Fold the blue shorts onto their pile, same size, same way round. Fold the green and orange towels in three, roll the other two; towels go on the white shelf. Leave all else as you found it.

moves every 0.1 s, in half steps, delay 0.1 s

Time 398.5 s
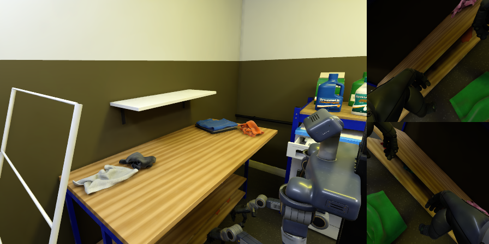C516 R586764522491599505411490544042t515518625i521575626m504576625r487577621l472578609e678709466 L542764480494599509559510420043t515482624i521424626m504424625r487423622l473421609e599709387

R500540500e500542500 L500540500e500542500
R500540500e498542501 L500540500e501542502
R500538500e500542500 L500538500e501542502
R502540499e501542502 L502540499e500542500
R502542499e501542502 L502542499e500542500
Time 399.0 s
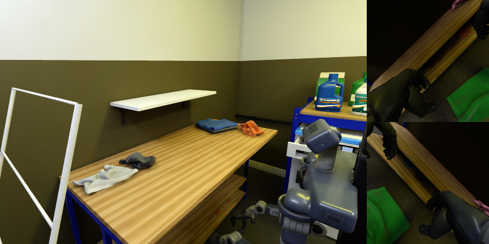C516 R586776522491599505411490544042t515518625i521575626m504576625r487577621l472578609e678721466 L542776480494599509559511420043t515482624i521424626m504424625r487423622l473421609e599721387

R500540500e498542501 L500540500e500542500
R500540500e498542501 L500540500e500542500
R500540500e500542500 L500540500e500542500
R500540500e500542500 L500540500e500542500
R500542500e500542500 L502542499e501542502
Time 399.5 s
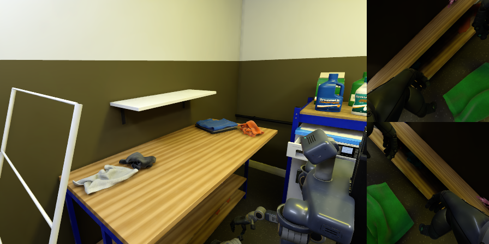C516 R586787522491599505411490544042t515518625i521575626m504576625r487577621l472578609e678732466 L542787480494599509559511420043t515482624i521424626m504424625r487423622l473421609e599733387

R500540500e500542500 L502540499e501542502
R500538500e500542500 L500538500e500542500
R502540499e500542500 L500540500e498542501
R502542499e500542500 L500542500e500542500
R500542500e500542500 L500540500e500542500
